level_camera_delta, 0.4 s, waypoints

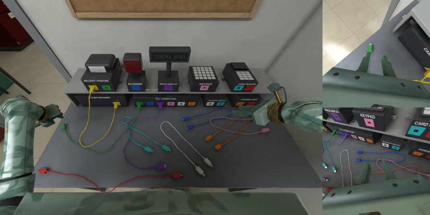R 333 432 308, -36 73 58, 85 -1 53, 35. L -506 508 315, -28 87 40, 80 -2 59, 33. Base. Head 0 53. Camera 628, 0 80 60, 100 0 0

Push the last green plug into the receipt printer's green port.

R500500500 L462565515500492501500 B500500500
